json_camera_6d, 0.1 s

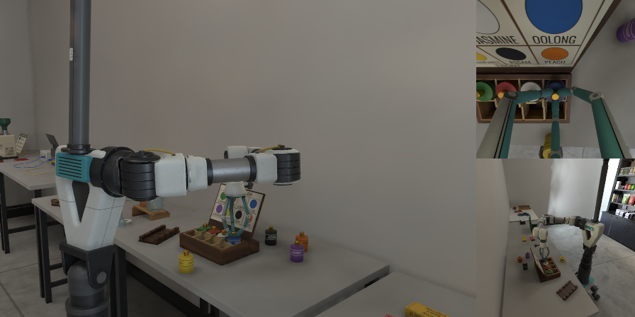R -14 279 1531, -1 99 16, 24 16 -96, 11, tips 0 -12 198, 9 6 199, -11 6 199. Base. Camera 610, 1 -99 -16
{"arm": {"position": [-0.014, 0.279, 1.531], "rotation": [0.970, -0.024, 0.242, 0.243, 0.156, -0.957], "gripper": 0.011, "thumb": [0.000, -0.012, 0.198], "index": [0.009, 0.006, 0.199], "middle": [-0.011, 0.006, 0.199]}, "base": [0.000, 0.000, 0.000]}

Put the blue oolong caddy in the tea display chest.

{"arm": {"position": [-0.014, 0.287, 1.532], "rotation": [0.970, -0.025, 0.242, 0.243, 0.157, -0.957], "gripper": 0.000, "thumb": [0.000, -0.006, 0.196], "index": [-0.001, 0.000, 0.195], "middle": [-0.001, 0.000, 0.195]}, "base": [0.000, 0.000, 0.000]}
